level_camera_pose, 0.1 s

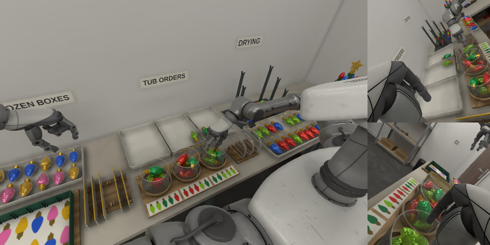R 146 582 552, -20 97 -11, -85 -23 -48, 28, tips 14 21 134, 17 82 135, 7 48 68, -11 47 60. L -358 372 367, 11 99 13, -65 17 -74, 28, tips 14 -21 134, 17 -81 136, 7 -47 80, -11 -44 71. Base. Camera 685, 1 62 78, 100 -2 0
R537646388480597489415477452028t500500500i500500500m500500500r500500500 L410593342511599513435517426028t500500500i500500500m500500500r500500500 B500500500

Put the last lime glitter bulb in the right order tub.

R538640390495600498413495451028t499500500i500499500m500499507r500499505 Lt499500500m500500499
